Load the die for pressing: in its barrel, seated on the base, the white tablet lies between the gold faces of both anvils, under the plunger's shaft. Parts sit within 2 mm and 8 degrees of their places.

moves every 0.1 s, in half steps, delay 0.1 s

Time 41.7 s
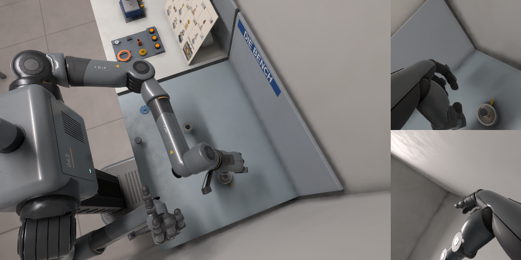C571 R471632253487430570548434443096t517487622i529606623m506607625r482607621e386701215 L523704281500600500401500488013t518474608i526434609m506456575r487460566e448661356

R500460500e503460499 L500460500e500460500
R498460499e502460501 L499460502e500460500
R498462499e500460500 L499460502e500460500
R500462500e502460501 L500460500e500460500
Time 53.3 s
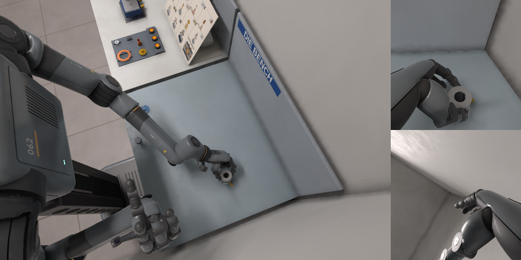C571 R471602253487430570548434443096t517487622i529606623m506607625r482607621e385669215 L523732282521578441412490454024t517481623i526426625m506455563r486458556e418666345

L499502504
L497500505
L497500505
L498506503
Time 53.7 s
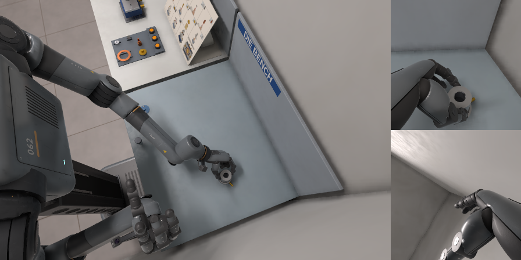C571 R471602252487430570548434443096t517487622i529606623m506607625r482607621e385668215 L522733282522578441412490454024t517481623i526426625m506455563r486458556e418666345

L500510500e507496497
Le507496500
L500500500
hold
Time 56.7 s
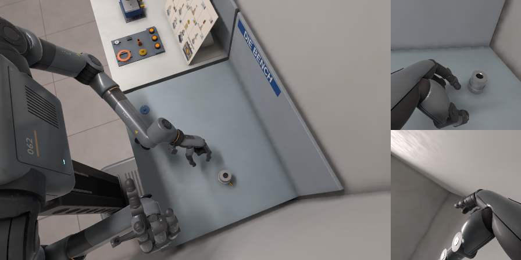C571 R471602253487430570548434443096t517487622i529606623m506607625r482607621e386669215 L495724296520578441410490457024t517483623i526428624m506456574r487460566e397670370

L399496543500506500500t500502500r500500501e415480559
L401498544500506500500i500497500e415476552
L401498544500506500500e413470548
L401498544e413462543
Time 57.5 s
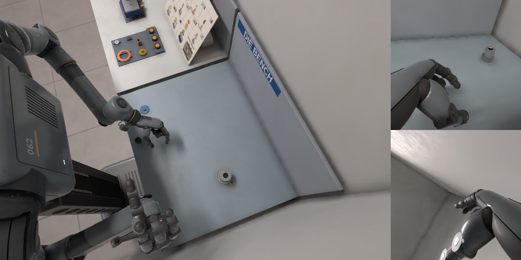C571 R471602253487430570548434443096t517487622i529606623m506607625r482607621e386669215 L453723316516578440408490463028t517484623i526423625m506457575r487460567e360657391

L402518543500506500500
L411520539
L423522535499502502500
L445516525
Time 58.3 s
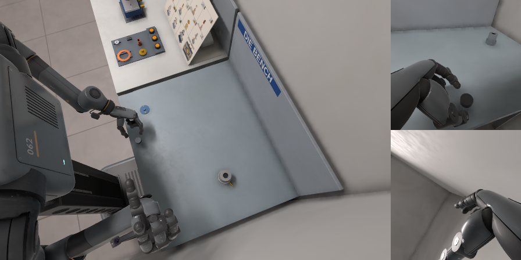C571 R471602253487430570548434443096t517487622i529606623m506607625r482607621e386669215 L426728329513578439406490466028t517484623i526423625m506457575r487460567e331642386

hold
hold
L507510493
L516520484e519524496
L518526481e522530493
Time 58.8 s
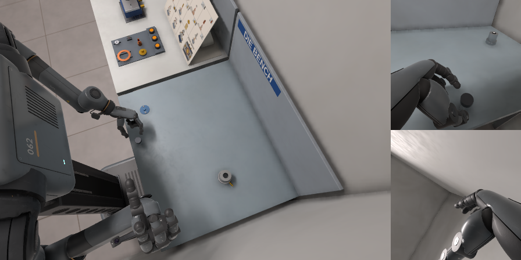C571 R471602253487430570548434443096t517487622i529606623m506607625r482607621e385669215 L427729328513578439406490466028t517484623i526423625m506457575r487460567e331643385

L515528481e518528488
L509524487e511522488
L506516492
hold
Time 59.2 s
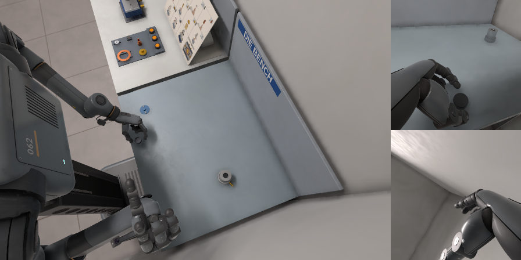C571 R471602253487430570548434443096t517487622i529606623m506607625r482607621e385668215 L430735324513578439406490466028t517484623i526423625m506457575r487460567e335649383

hold
Lt500497500i500502500
L500500500t500495500i500504500
Lt500495500i500504500
Lt500496500i500504500
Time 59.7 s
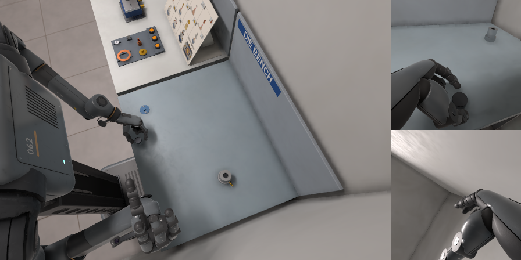C571 R471602253487430570548434443096t517487622i529606623m506607625r482607621e385669215 L430736324513578439406490466025t517482623i526425625m506457575r487460567e335650383

Lt500496500i500504500
Li500504500
Lt500496500i500504500
Lt500496500i500504500
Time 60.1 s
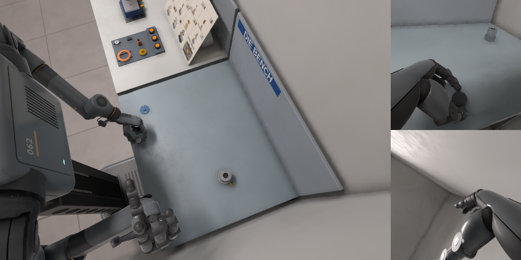C571 R471602253487430570548434443096t517487622i529606623m506607625r482607621e385669215 L430736324513578439406490466018t517478624i526430625m506457575r487460567e335650382

Lt500496500i500504500
Lt500501500i500499500
Lt501496499i500503499m500500499r500500499
Lt501492498i500507498m500500497r500500497
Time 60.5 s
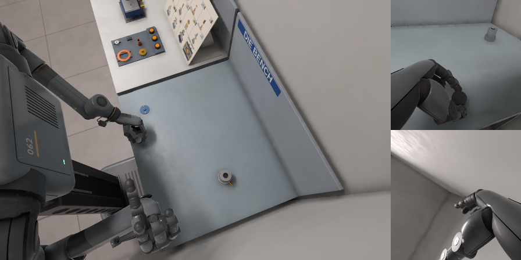C571 R471602253487430570548434443096t517487622i529606623m506607625r482607621e385669215 L430736324513578439406490466015t517476624i525433625m506457575r487460567e335650382

Lt501489498i499510498
Lm500500497r500500497
Li499510497m500500497r500500497
Li499510497m500500497r500500497
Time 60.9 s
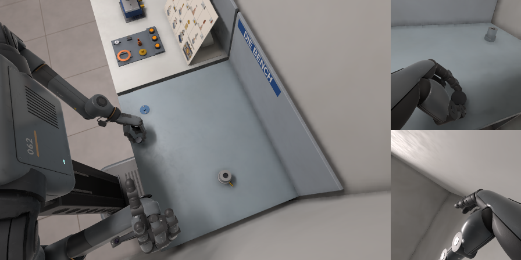C571 R471602253487430570548434443096t517487622i529606623m506607625r482607621e385669215 L430736324513578439406490466013t516474623i525434625m506456572r487460564e335650382

Lm500500497r500500497
L500498500t502490498m500500497r500500497
L506482499
L518464495m500500497r500499498
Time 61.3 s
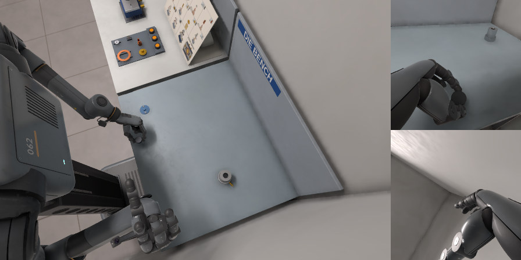C571 R471602253487430570548434443096t517487622i529606623m506607625r482607621e385669215 L430736324513578439406490466013t516474623i525434625m506456568r487460560e335650383

L546454485
L574454475
L589460471m500499498r500499499
L594466467e597528521
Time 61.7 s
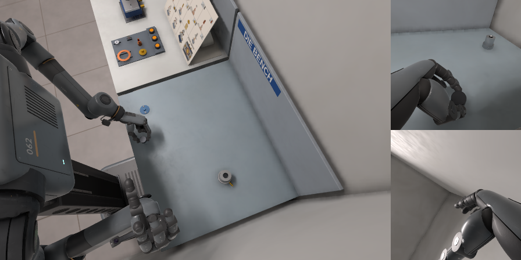C571 R471602253487430570548434443096t517487622i529606623m506607625r482607621e385669215 L439727321514578439406490466013t516474623i525434625m506456565r487459558e346650391

L597470466e600530509
L597474466e597530499
L597476466e595528491
L597478466e595522487
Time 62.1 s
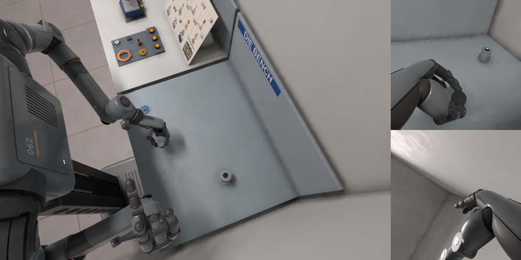C571 R471602253487430570548434443096t517487622i529606623m506607625r482607621e385669215 L460721313513578439406490467013t516474623i525434625m506455564r487458557e367656393

L599478467e595518480
L599480467e593512476
L599484467e590508469
L600488466e589506463
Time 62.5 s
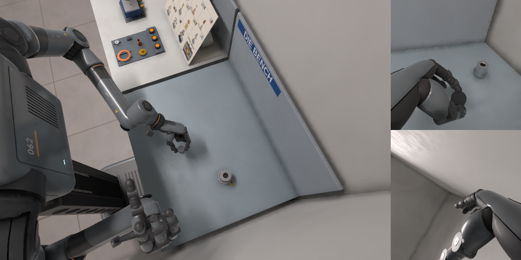C571 R471602253487430570548434443096t517487622i529606623m506607625r482607621e385669215 L481717306513578439406489467013t516474623i525434625m506455564r487458557e388661389

L599492467e585502458
L596498468e582498453
L589502471499500497500e573496452
L577504475
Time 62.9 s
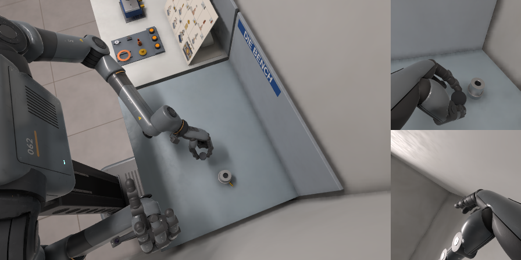C571 R471602253487430570548434443096t517487622i529606623m506607625r482607621e385669215 L502715298512578439406489467013t516474623i525434625m506455564r487458557e407661380

L555504482
L536502490
L517500497
L506500499500500500500
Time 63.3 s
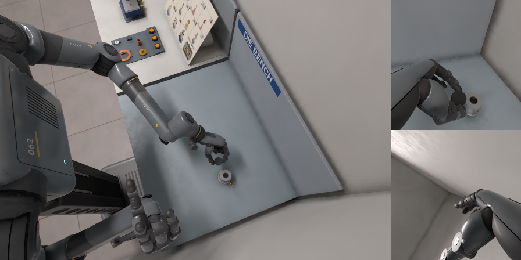C571 R471602252487430570548434443096t517487622i529606623m506607625r482607621e385669215 L515716293513578439406490468013t516474623i525434625m506455564r487458557e417660372

hold
hold
Lt503490498r500499499
hold
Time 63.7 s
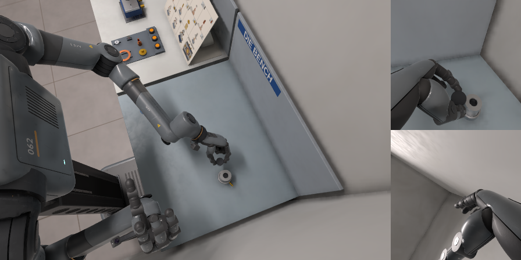C571 R471602253487430570548434443096t517487622i529606623m506607625r482607621e385669215 L516717293512578439406490468013t516474623i525434625m506455564r487458557e418660371

L501498498
L511498483
L521500466
L528502454502500501500
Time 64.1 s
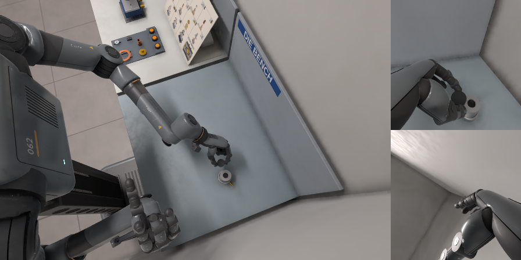C571 R471602253487430570548434443096t517487622i529606623m506607625r482607621e386669215 L518716291512578439406490468013t516474623i525434625m506455564r486457556e419660370

L529504452
L519510465
L508514484e510496478
L501514498
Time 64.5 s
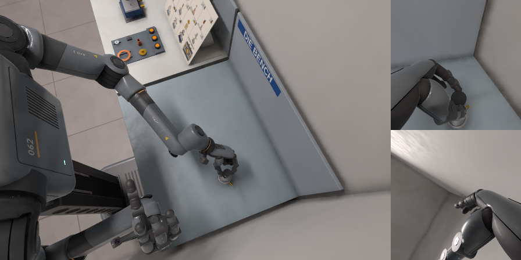C571 R471602252487430570548434443096t517487622i529606623m506607625r482607621e385669215 L523719282512579439406489468013t516474623i525434625m506455564r486457556e424660359

L501512503
L498512499
L498510499
L500506500
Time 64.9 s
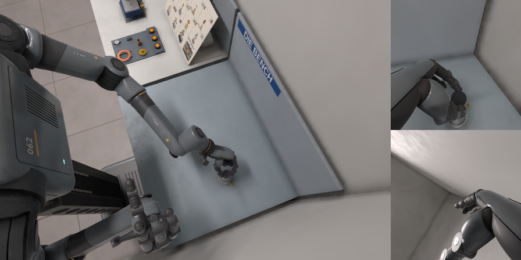C571 R471602253487430570548434443096t517487622i529606623m506607625r482607621e385668215 L523721282512579439406490468013t516474623i525434625m506455564r486457556e425660357

hold
hold
hold
L502502501497498508500t503486496i499512496r500500501
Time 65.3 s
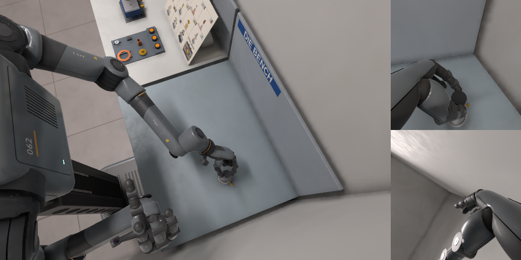C571 R471602253487430570548434443096t517487622i529606623m506607625r482607621e385668215 L523722282512578439406490468013t517474624i525434625m506455564r486457556e424660357

L502502501497498512500t504476492i498522491m500500501r500501501
L502506501497500508500t505467487i498531486
L499510502t505467487
L497514501i497532485m500500499r500500499
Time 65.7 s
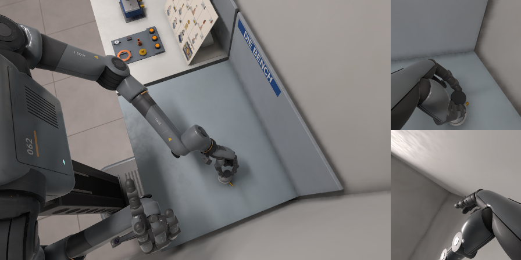C571 R471602252487430570548434443096t517487622i529606623m506607625r482607621e385668215 L523722282508578438407484468011t516473623i525435624m506455564r487458557e426658357

L499516502r500499499
L500518500
L500522500
L499524502
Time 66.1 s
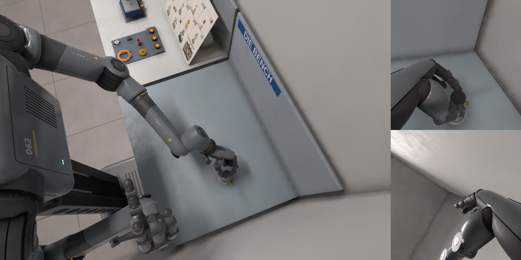C571 R471602253487430570548434443096t517487622i529606623m506607625r482607621e385668215 L523723282508577437407484468011t515472623i525435624m506455563r486457556e426659356

L499524502
hold
hold
hold
L499508504
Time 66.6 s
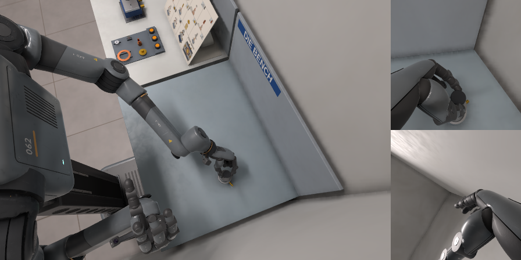C571 R471602253487430570548434443096t517487622i529606623m506607625r482607621e385668215 L523725281508577437407484468011t516472623i525435624m506455563r486457556e426659355

L499504504t505475492i498525490
L501504503t502491498i499509498
Lt500501500i500499500
L499504502t500501500i500499500
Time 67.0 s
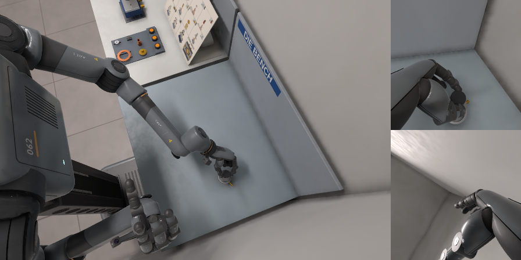C571 R471602252487430570548434443096t517487622i529606623m506607625r482607621e385669215 L523725282508578437407484468012t515473623i525435624m506455563r486457556e426659355

Lt500501500i500498500
Lt500501500i500499500
Lt500506500i500495500m500500502r500501502
Lt501510500i501491500m500500506r500501505
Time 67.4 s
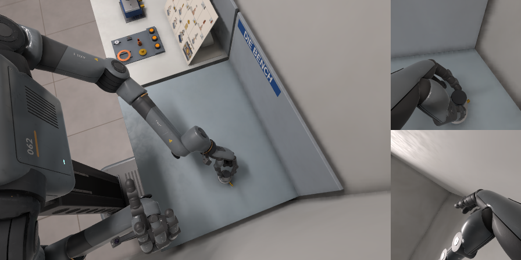C571 R471602252487430570548434443096t517487622i529606623m506607625r482607621e385669215 L523726282508578438407484468016t515476623i525432625m506455563r486457556e426659355

Lt501508500i500493500r500501505
Lt501503500i500497500m500500506r500501505
L500496500t501501500i500499500m500500505r500501505
L498480506t500504500i500496500m500501505r500501504
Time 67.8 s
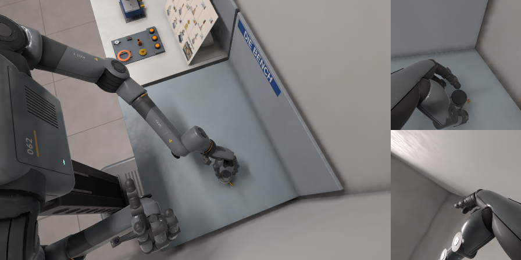C571 R471602253487430570548434443096t517487622i529606623m506607625r482607621e385668215 L523725282508578438407484468028t516484623i526424625m506456570r487458562e425659355

L494460516t500504500r500501503e502488540
L489436534
L483424551
L479426556
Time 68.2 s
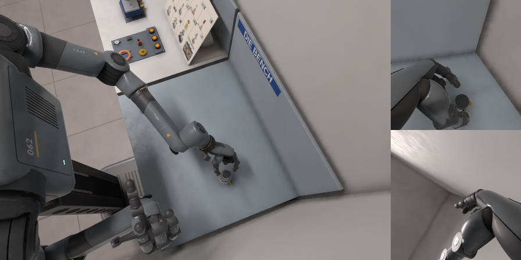C571 R471602252487430570548434443096t517487622i529606623m506607625r482607621e385669215 L522717286508578438407484468032t516487623i527421625m506457574r487460566e425657363

L481434554
L485452540
L491468525e497480534
L497486512
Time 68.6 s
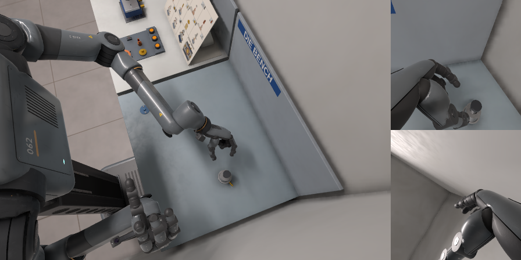C571 R471602253487430570548434443096t517487622i529606623m506607625r482607621e385669215 L518703297509578438407484467033t516488623i527420625m506457575r487460566e421653378

L499496504
hold
hold
hold
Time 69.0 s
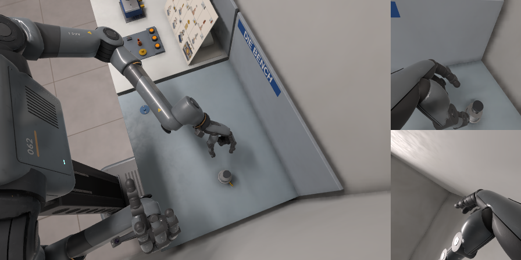C571 R471602253487430570548434443096t517487622i529606623m506607625r482607621e385669215 L517702298508578438407484468033t516488623i527420625m506457575r487460566e421651380

hold
hold
hold
hold
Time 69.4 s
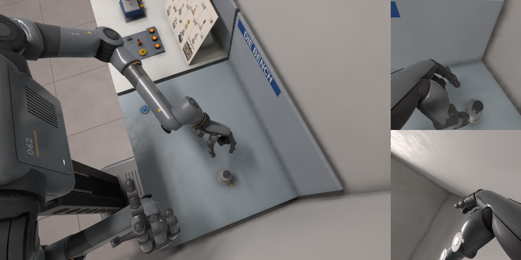C571 R471602253487430570548434443096t517487622i529606623m506607625r482607621e385669215 L517702298508578438407484468033t516488623i527420625m506457575r487460566e421651380

hold
hold
hold
hold
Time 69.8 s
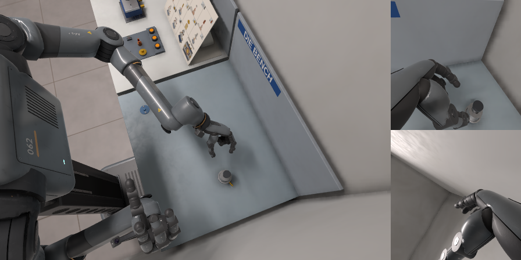C571 R471602253487430570548434443096t517487622i529606623m506607625r482607621e385669215 L517702298508578438407484468033t516488623i527420625m506457575r487460566e421651380

done
